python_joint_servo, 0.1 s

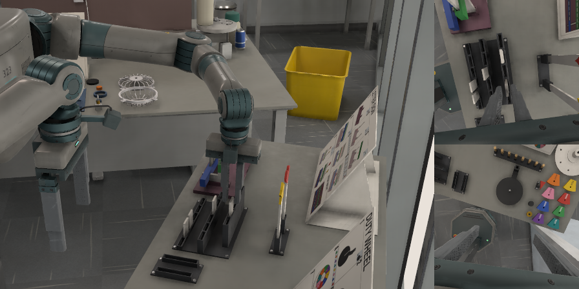R joints 105 79 -80 138 -70 103 -118, 363 -383 332, 0 0 -100, 0 -100 0, 128. L joints 80 21 -89 91 81 -88 -29, 620 54 121, -1 1 -100, 99 -16 -1, 21. Torso joints 735. Base. Camera 682 -1197 921, -7 88 -46, 100 9 2
right.servo_j([1.824, 1.374, -1.403, 2.416, -1.222, 1.805, -2.053])
right.gripper.move(0.128)
left.servo_j([1.395, 0.363, -1.548, 1.596, 1.409, -1.540, -0.499])
left.gripper.move(0.021)
torso.move(0.735)
base.move(0.000, 0.000, 0.000)

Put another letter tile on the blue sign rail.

right.servo_j([1.824, 1.375, -1.403, 2.417, -1.221, 1.804, -2.055])
left.servo_j([1.371, 0.361, -1.557, 1.589, 1.381, -1.516, -0.501])
